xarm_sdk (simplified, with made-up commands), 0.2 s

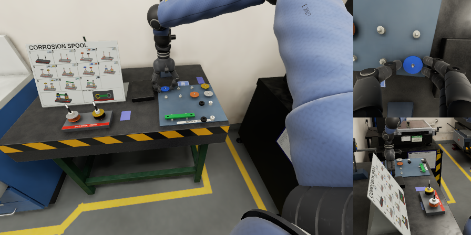R 871 -268 30, 0 0 -100, 22 97 0, 51, tips 0 -38 176, 15 36 178, -15 36 178. Base. Camera 133 -36 531, 67 -27 -69, -38 -93 0
arm.set_servo_cartesian([871.1, -268.1, 30.2, 179.9, 0.0, 167.0])
arm.set_gripper_position(285)
arm.move_thumb(0.0, -37.6, 176.4)
arm.move_index(15.2, 36.1, 178.1)
arm.move_middle(-15.2, 35.6, 178.0)
base.move(0.0, 0.0, 0.0)

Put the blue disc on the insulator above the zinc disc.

arm.set_servo_cartesian([871.5, -268.4, 29.6, 180.0, 0.0, 167.0])
arm.set_gripper_position(243)
arm.move_thumb(0.0, -33.1, 176.4)
arm.move_index(15.2, 31.5, 178.0)
arm.move_middle(-15.2, 31.1, 178.0)
